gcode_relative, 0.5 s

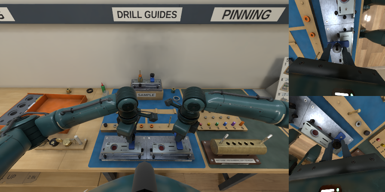R 378 -147 92, 0 0 -100, 80 -59 0, 27. L 379 53 91, 0 0 -100, -95 33 0, 36. Base. Head 0 41. Camera 113 0 546, 75 0 -66, 0 -100 0

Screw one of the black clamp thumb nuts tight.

T1 G91 G1 X-0.7 Y0.6 Z0.5 A-0.3 B0.4 C-43.7 S16.9
T2 G91 G1 X-0.4 Y-0.1 Z-0.2 A0.0 B0.0 C-43.9 S16.6
